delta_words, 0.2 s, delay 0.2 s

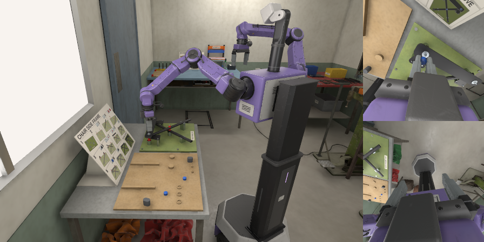R 388 238 1455, 0 100 0, 88 0 47, 94. L -191 577 1158, 0 100 0, -35 0 94, 16. Base. Camera 702, 0 41 91, 100 -1 0

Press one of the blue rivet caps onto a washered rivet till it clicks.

R right 0 L left 5 down 4 away 4 cw 1 close 16 B500500500
